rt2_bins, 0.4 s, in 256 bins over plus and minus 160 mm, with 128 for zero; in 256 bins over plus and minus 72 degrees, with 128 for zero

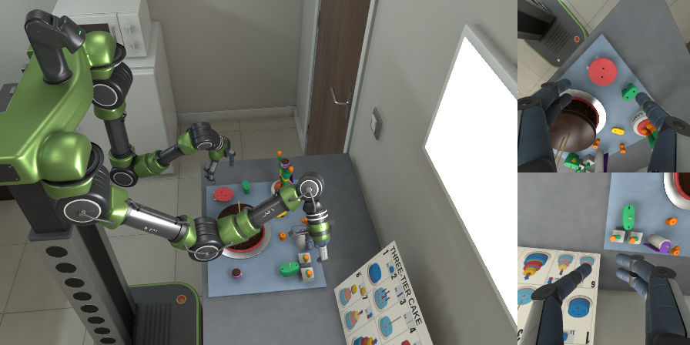R 673 -217 232, 5 1 -100, -19 98 0, 34, tips 0 -26 145, 12 25 147, -12 25 147. L 398 229 149, 0 0 -100, 73 68 0, 92, tips 0 55 145, 12 -54 147, -12 -54 147. Base. Camera 435 -959 1370, 6 69 -72, 100 -9 0

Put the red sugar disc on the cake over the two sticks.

0 128 127 99 128 128 128 186 128 128 128 128 128 128 128 128 128 128 128 99 128 128 128 69 128 128 128 128 128 128 128 128 128 128 128 128
